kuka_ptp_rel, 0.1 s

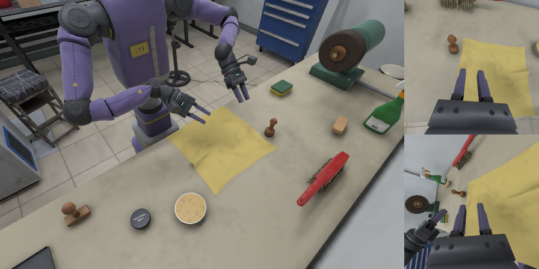R joints 47 34 -80 123 -8 -58 -65, 368 31 960, 76 49 -42, 8 -72 -69, 21. L joints 27 72 -48 131 17 -54 -111, 377 207 956, 77 -8 -64, -6 -100 6, 21. Torso joints 403. Camera 727 -277 1414, -51 42 -75, 63 77 1

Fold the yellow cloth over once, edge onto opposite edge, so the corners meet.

R: PTP_REL {A1 -0.53, A2 -0.11, A3 -1.75, A4 2.57, A5 -0.39, A6 -5.16, A7 -2.05}
L: PTP_REL {A1 -2.89, A2 2.45, A3 -0.36, A4 1.54, A5 -2.63, A6 0.72, A7 3.16}
